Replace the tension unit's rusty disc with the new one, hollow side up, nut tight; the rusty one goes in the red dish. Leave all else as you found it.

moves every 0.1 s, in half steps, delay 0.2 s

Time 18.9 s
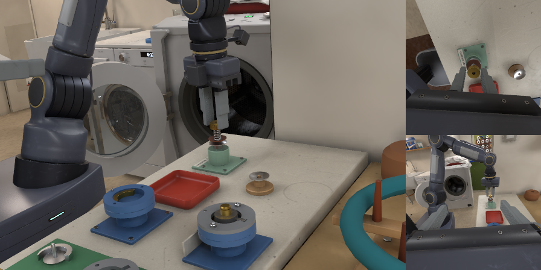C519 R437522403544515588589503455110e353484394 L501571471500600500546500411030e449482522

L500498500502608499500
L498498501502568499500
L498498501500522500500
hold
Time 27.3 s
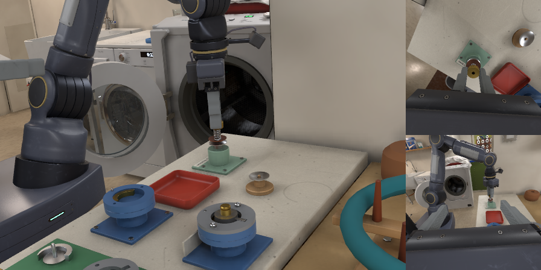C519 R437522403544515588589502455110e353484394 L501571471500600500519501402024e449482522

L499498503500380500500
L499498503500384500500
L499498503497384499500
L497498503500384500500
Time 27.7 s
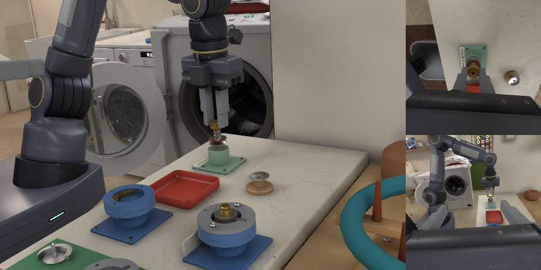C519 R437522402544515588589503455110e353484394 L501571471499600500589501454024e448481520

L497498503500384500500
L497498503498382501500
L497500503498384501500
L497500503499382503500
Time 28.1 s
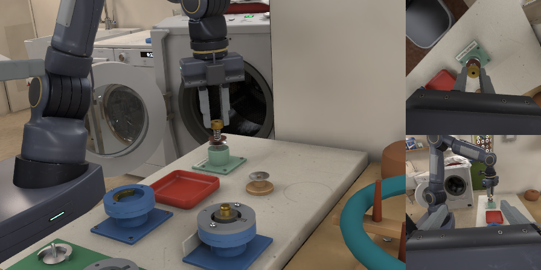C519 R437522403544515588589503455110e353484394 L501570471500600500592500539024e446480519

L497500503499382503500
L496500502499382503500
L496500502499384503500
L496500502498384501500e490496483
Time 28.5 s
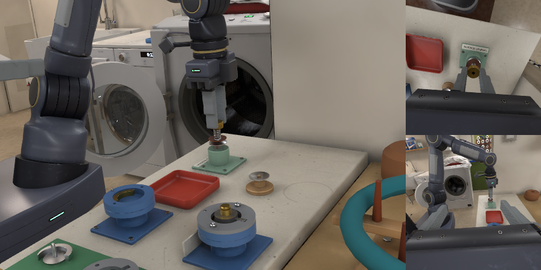C519 R437522403544515588589503455110e353484394 L501570471500600500527500596024e445480517

L496500502498382501500
L496500502498382501500
L496500502498384501500
L496500502498384501500
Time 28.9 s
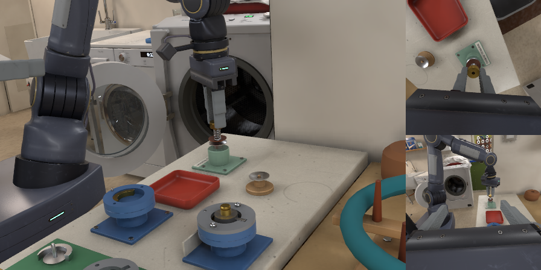C519 R437522403544515589589503455110e353484394 L501570471500600501442500582024e443479513

L496500502497380499500
L496500502497384499500
L496500502498382501500
L498500501498412501500
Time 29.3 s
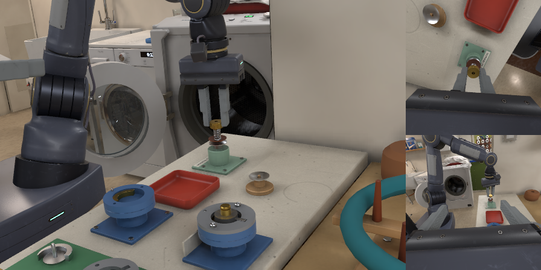C519 R437522403544515589589503455110e353484394 L501570472500600500400500506024e441478510

L498500501500456500500
hold
hold
L498500501500500500510
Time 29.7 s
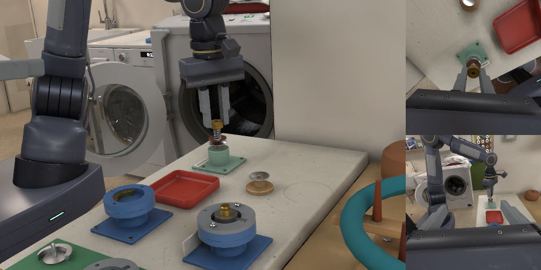C519 R437522403544515588589503455110e353484394 L501570472500600500406500465024e440478508

L498500501500500500507
hold
hold
L498498501500508500500
L498498501500550500500
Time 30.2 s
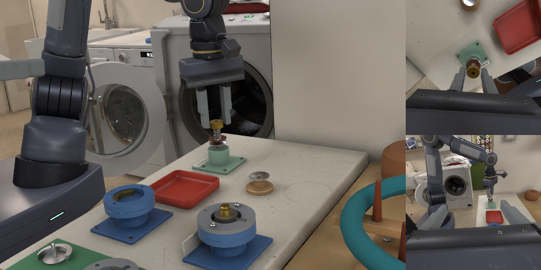C519 R437522403544515588589503455110e353484394 L501570471500600500406500465034e440478508

L499498503500594500500
L499498503500614500500
L498498501499618498500
L498498501499616498500
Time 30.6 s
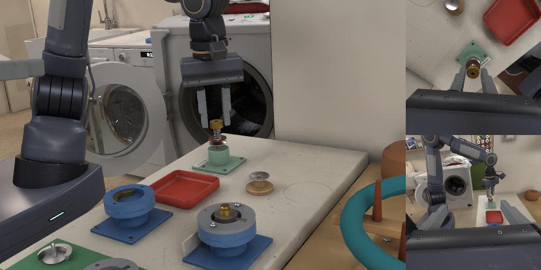C519 R437522403544515588589503455110e353484394 L501570471500600500401500512031e442479511

L499498503502620499500
L499500503502618499500
L500500500500616500500
L498498501500616500500
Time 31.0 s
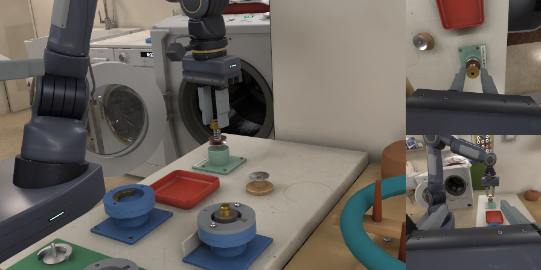C519 R437522403544515588589503455110e353484394 L501570472500600500448500585031e444479515

L498498501502618499500
L498498501502616499500
L498498501500618500500
L499498503500616500500
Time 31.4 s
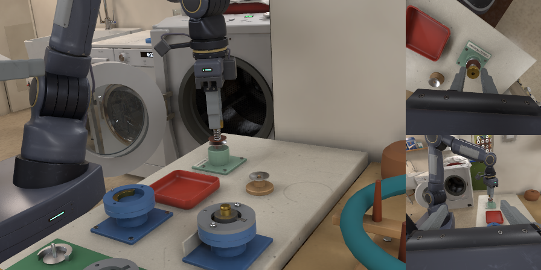C519 R437522403544515588589503455110e353484394 L501570471500600500533500594031e446480517

L499500503502614499500
L498500501502618499500
L498500501500616500500
L498498501500616500500
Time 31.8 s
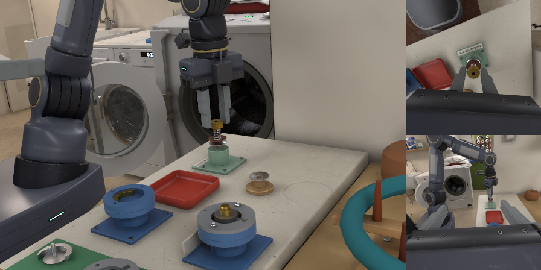C519 R437522403544515588589503455110e353484394 L501570471500600500594500533031e447481519

L499498503499618498500
L499498503499616498500
L498500501502618499500
L498500501502616499500
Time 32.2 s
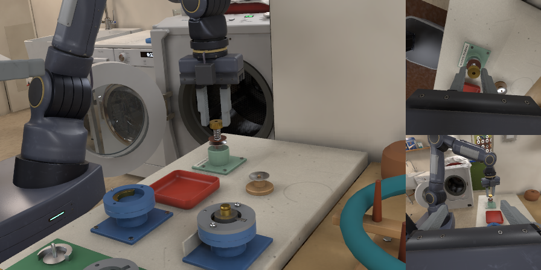C519 R437522403544515588589503455110e353484394 L501570472500600500586500448031e448481522

L500498500502618499500
L498498501500616500500e501502502
L498500501500610500500
L498498501499568498500
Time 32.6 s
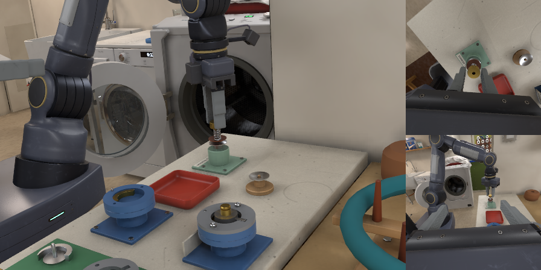C519 R437522403544515588589503455110e353484394 L501570471500600501514501401031e449482523

L499498503500522500500
L499498503500504500500
hold
hold
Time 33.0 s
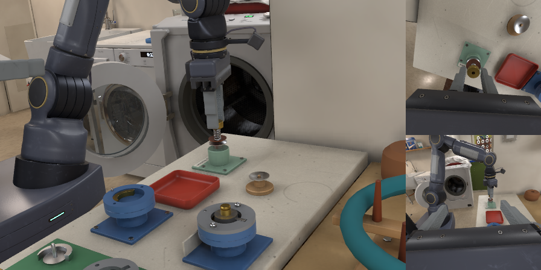C519 R437522403544515588589503455110e353484394 L501570471500600500472500404031e449482523

L498500501500498500469
hold
hold
hold
L498498501500492500500
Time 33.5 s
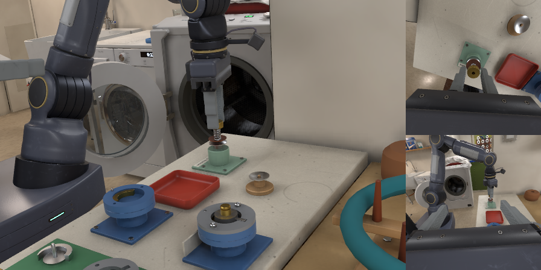C519 R437522403544515588589503455110e353484394 L501570471500600500473500404024e449482523

L498498501500452500500
L498498501500406500500
L499498503498386501500
L499498503498382501500
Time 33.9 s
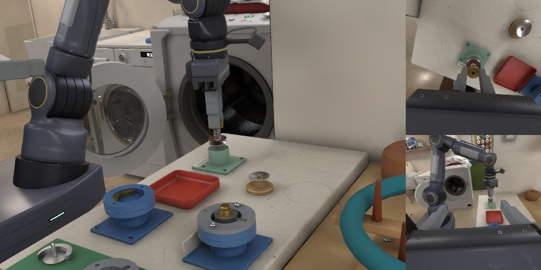C519 R437522403544515588589503455110e353484394 L501570471500600500497500400023e449482522

L499498503500382500500
L499498503500382500500
L499498503498382501500
L497498503498384501500
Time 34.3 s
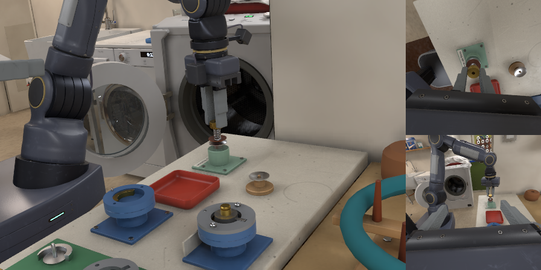C519 R437522402544515588589503455110e353484394 L501570471500600500576501436023e448481521

L497498503500384500500
L497498503500384500500
L497498503500382500500
L497498503500382500500
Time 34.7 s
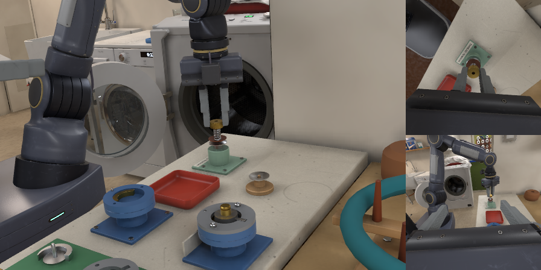C519 R437522402544515588589503455110e353484394 L501570471500600500598500518023e447481519

L497498503498382501500
L496498502498382501500e491494484
L496498502499382503500
L496498502499384503500
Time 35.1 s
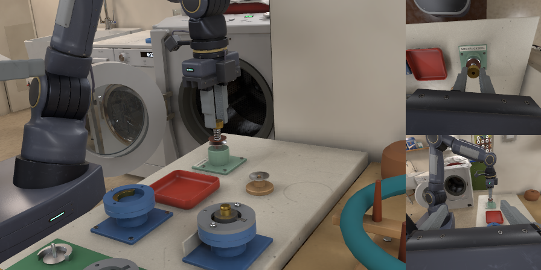C519 R437522403544515588589503455110e353484394 L501570471500600500547500588023e445480517

L496498502498382501500
L496498502498384501500
L496498502498382501500
L496496502498384501500
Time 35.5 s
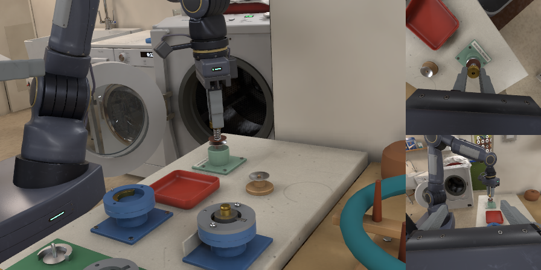C519 R437522403544515588589503455110e353484394 L501570471500600500461500592023e443479514

L496496502498382501500
L498496501498382501500
L498496501498384501500
L498496501500392500500e486498474
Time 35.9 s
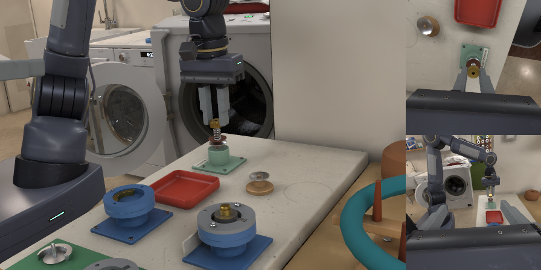C519 R437522403544515588589503455110e353484394 L501570471500600500404500528023e441478512

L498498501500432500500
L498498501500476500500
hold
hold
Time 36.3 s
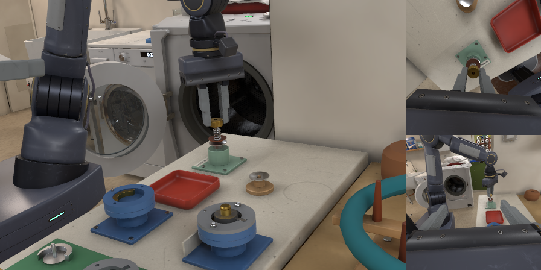C519 R437522402544515589589503455110e353484394 L501569471500600500406500466023e439478508

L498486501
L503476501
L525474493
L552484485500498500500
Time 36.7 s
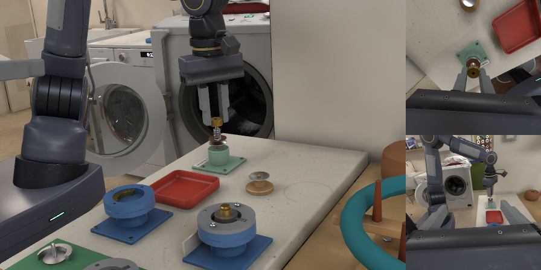C519 R437522403544515588589503455110e353484394 L501568471500600500406500466024e439478509

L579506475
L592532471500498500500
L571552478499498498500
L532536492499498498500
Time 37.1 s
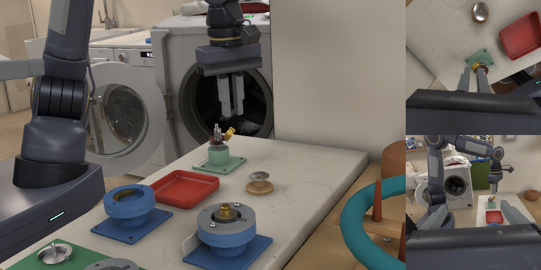C519 R437522402544515588589503455110e353484394 L515567467500600500406500465000e449484496

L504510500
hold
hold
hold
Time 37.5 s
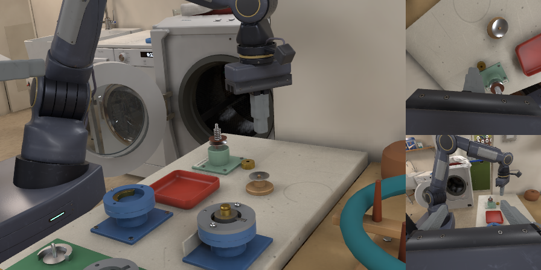C519 R437522403544515588589502455110e353484394 L521573465500600500407500464000e453486492

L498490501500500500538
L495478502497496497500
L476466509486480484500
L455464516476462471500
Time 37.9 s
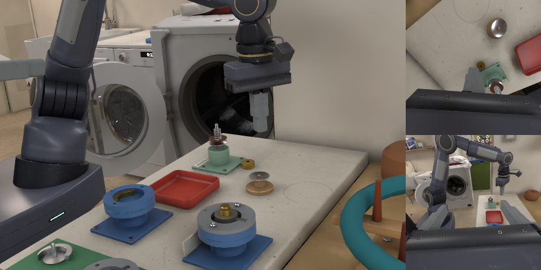C519 R437522402544515589589503455110e353484394 L521571465501600499407500463000e452486493

L445474519466454469500
L442488518462452469500
L456500514468464477500
L468506506477478488500e472500563
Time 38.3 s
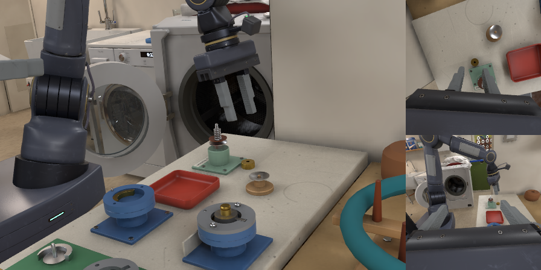C519 R437522403544515589589502455110e353484394 L511566468526595481425508434038e434477516

L477510504486486493500e473496512
L479508503488488492500e466494498
L479506507488488492500e465494496
L480506509486486493500e465496496
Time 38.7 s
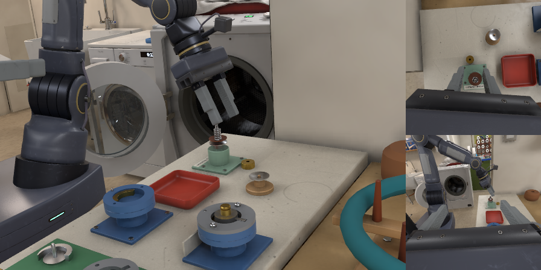C519 R437522402544515589589503455110e353484394 L505568469537589473435503424038e428476525

L485518507489490496500e482496489
L493538503e509498476
L499538503e517498475
L499518503e509500487
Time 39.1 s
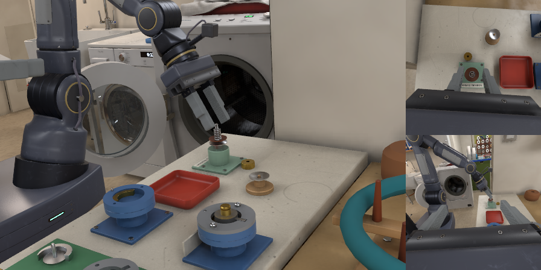C519 R437522403544515588589503455110e353484394 L502572470542585469441500420038e424475522

Le502500499
hold
L498500501500500500462
hold
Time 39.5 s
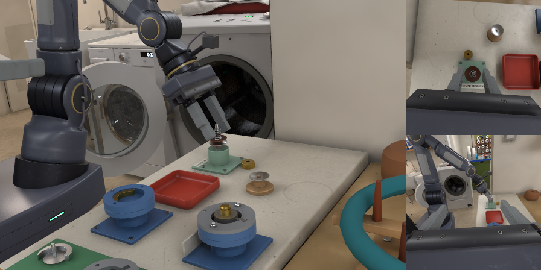C519 R437522403544515588589502455110e353484394 L502575471542585469441500420038e426475520

hold
hold
hold
hold
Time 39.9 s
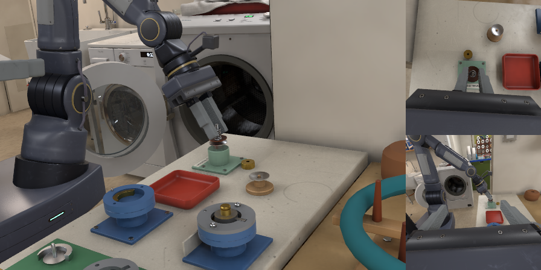C519 R437522403544515588589503455110e353484394 L502575470542585469441500420014e426475520

hold
L499490503
L499476503e479498498
L498468501e470496492
L498464501e467496486
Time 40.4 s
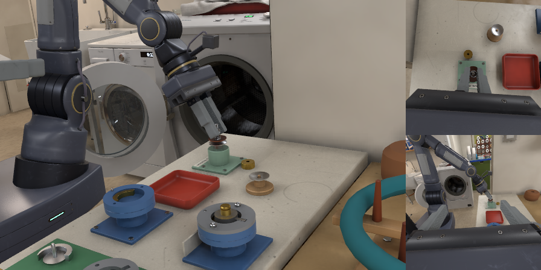C519 R437522403544515588589503455110e353484394 L502574471541586469441500420013e424475520

L499464503e468496484
L498464501e469498481
L515468495e488500475
L543476489e519500460
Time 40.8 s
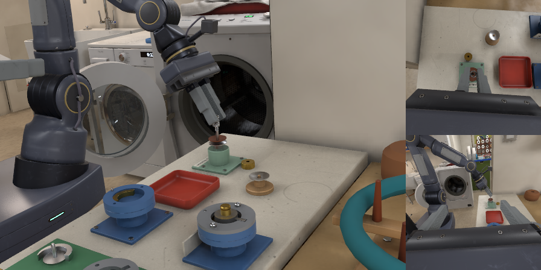C519 R437522403544515589589503455110e353484394 L502566471542585469441500420013e417474517

L567486483499498498500e540502444
L576496478499496498500e552508430
L577502476e556516426
L586512472499498498500
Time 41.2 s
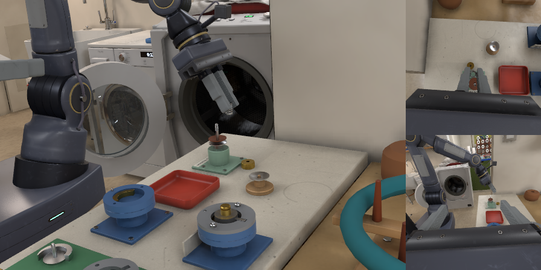C519 R437522403544515588589503455110e353484394 L513562467542585469441500419013e424475505

L596530469499498498500
L593556473
L576580478499496498500
L549584486499496498500
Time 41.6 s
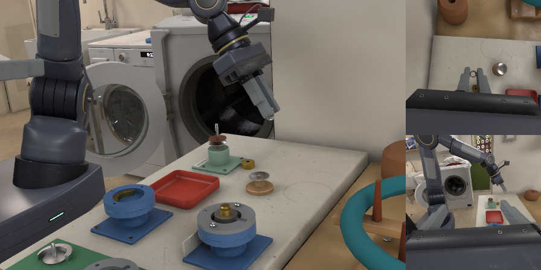C519 R437522402544515588589503455110e353484394 L533567460542586470443500418013e442482490

L522574494
L504554500
L498534501
L498516501
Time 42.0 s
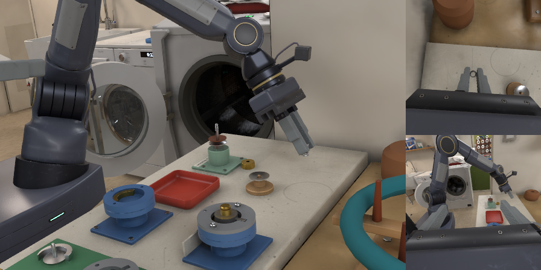C519 R437522403544515588589503455110e353484394 L542585458543585471444500417013e454489486

hold
hold
L498498501500500500533
hold
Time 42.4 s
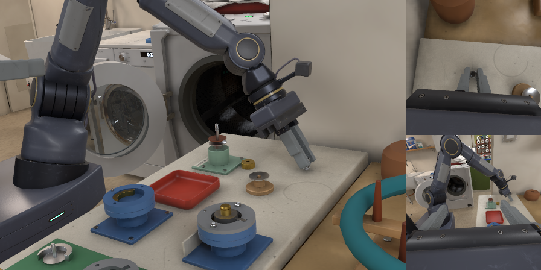C519 R437522403544515588589503455110e353484394 L542588458543585471444500417013e455490486

hold
hold
hold
hold
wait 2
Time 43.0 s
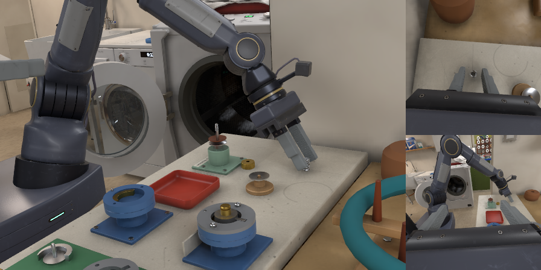C519 R437522403544515588589503455110e353484394 L542588458543585471444500417046e455490486

hold
L499484503
L499466503
L492440502
L483418506
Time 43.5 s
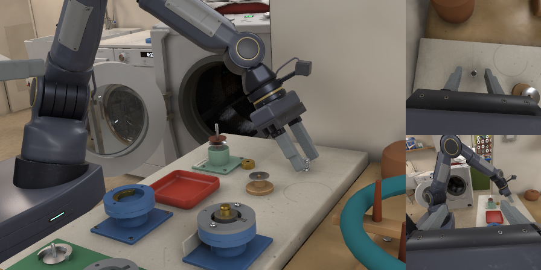C519 R437522403544515588589503455110e353484394 L542586458543585471444500417046e453489486

L458414515500502500500
L431422523
L410444530500502500500
L399468533501504502500
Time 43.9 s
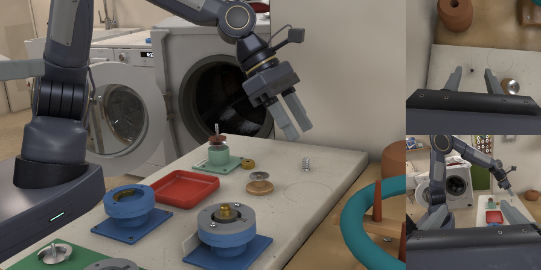C519 R437522403544515589589503455110e353484394 L536570460543585470443500418046e439481492

L395494535
L393510536501502502500e417484540
L408530529e436492523
L435552521500502500500e477498517
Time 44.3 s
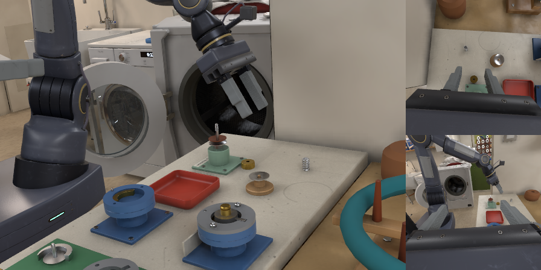C519 R437522403544515589589503455110e353484394 L514564467542585470442500419046e421475505

L466558513e513500514
L487550506e530500508
L497530503e525502502
L497512503e512502501
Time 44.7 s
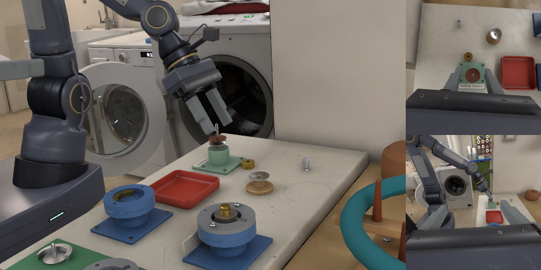C519 R437522402544515589589503455110e353484394 L502574470542585469441500419046e421475508

Le502500499
hold
L498498501500500500460
L500498500500500500460
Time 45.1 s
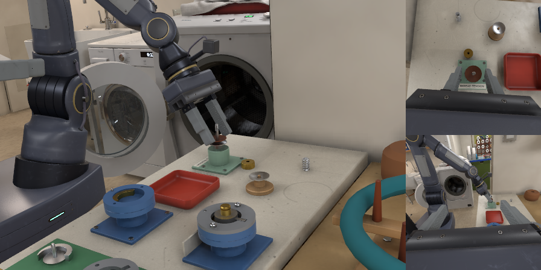C519 R437522403544515588589502455110e353484394 L502577471542585469441500419046e422475508

L501498502500500500460
L499500503
hold
L498498501500500500490
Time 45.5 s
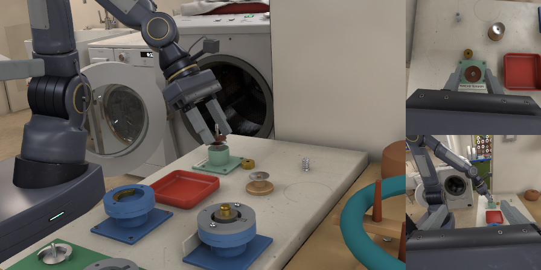C519 R437522403544515588589503455110e353484394 L502577470542586469441500419041e422475508

L498498501500500500490
L498488501500500500490
L498476501
L498466501
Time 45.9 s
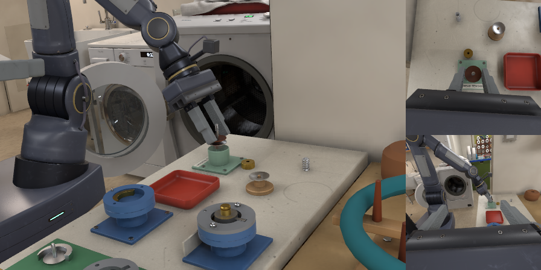C519 R437522403544515588589503455110e353484394 L502577471542586469441500419034e421475508

L498464501
L498464501
L498464501e478500499
L487468482500504500500e476502496
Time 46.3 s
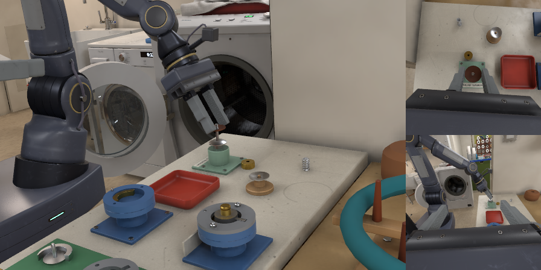C519 R437522403544515589589503455110e353484394 L502570470542586469441500419034e415475506

L472476453502512499500e474504487
L455492421502520499500
L443506399500528500500
L442530397498532501500
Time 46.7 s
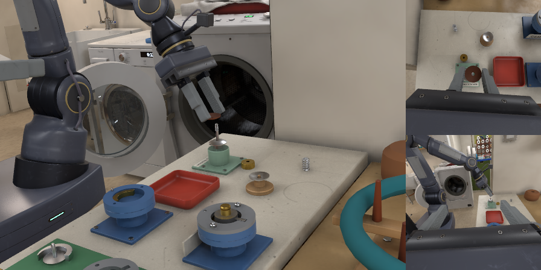C519 R437522403544515589589503455110e353484394 L498564463540586468436501423034e410475504

L446558406498532501500
L463570438497526499500
L479570468497518499500
L492546493498510501500
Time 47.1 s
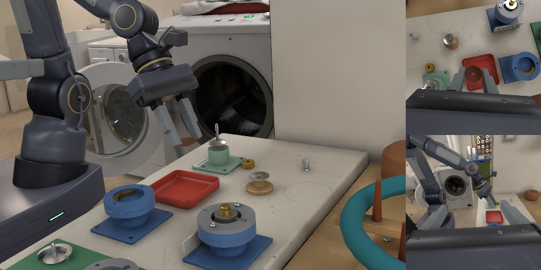C519 R437522402544515588589503455110e353484394 L487573442531586460420501439034e417476499

L498516501
hold
L499498503
hold
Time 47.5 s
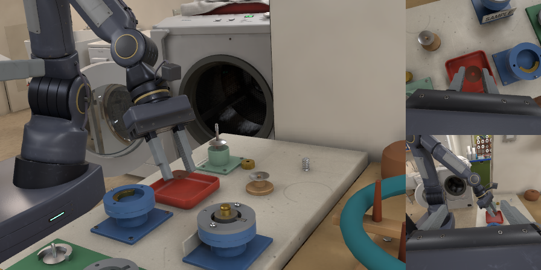C519 R437522403544515588589503455110e353484394 L485581439528586457417500445034e423476498

hold
hold
L501500502
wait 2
L499512503
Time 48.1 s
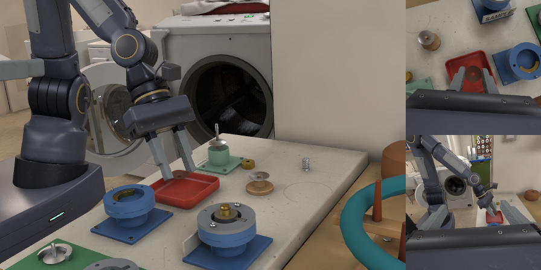C519 R437522402544515588589503455110e353484394 L485582439528586457417500445034e423476498

L499524503
L499530503
L499524503
L499514503
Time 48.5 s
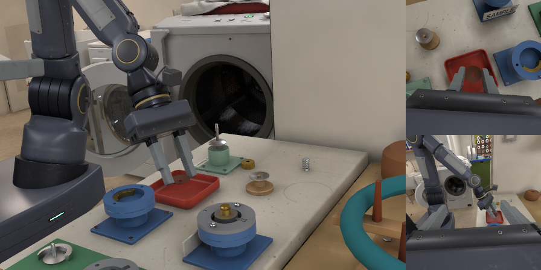C519 R437522402544515588589503455110e353484394 L485585439528586457417500445034e428477498

hold
hold
hold
hold
